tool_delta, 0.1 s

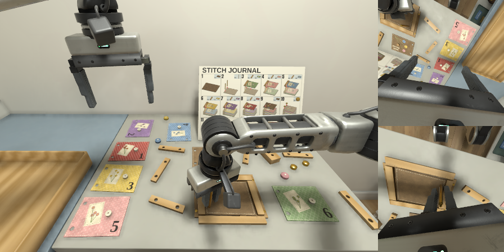R 55 400 238, 0 100 0, -90 0 -44, 18. L -144 156 319, 0 100 0, -99 0 -17, 110. Base. Head -10 36. Camera 452, 0 58 81, 100 0 0

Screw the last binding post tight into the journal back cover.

R500500500500500446500 L500500500 B500500500
